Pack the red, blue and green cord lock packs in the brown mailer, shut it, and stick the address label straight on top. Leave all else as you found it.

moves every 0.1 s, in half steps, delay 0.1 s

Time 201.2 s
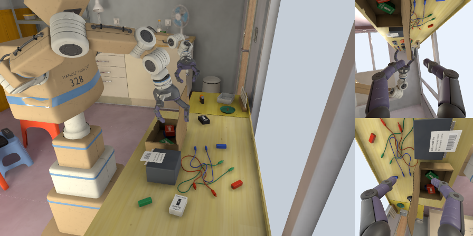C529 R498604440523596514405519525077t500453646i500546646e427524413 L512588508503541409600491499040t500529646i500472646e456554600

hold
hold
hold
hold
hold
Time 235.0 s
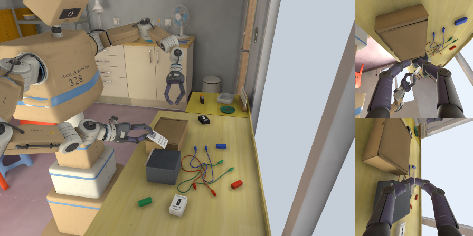C529 R474620445580534549544411490000t500495645i500506646e386574365 L496613502494577437592480467013t500515646i500486647e459542586

R526508611499502496500e593554565
R525510607e588550573
R523510604500502498500e577548578
R519508592e562542574
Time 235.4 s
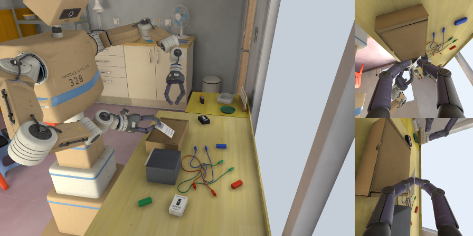C529 R480623467581533548542410490000t500495645i500506646e404585378 L496613502494577437592480467013t500515646i500486647e459541586

R516504578500502498500e549532568
R512504555
R506502535
R501498516
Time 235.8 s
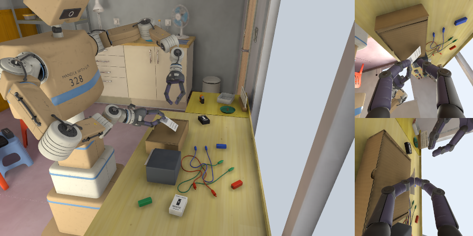C529 R483625482582532547541410490000t500495645i500506646e415593391 L496613503494577437592480467013t500515646i500486647e459541586

hold
hold
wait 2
R498498498 L498496498
R497500496 L497496496
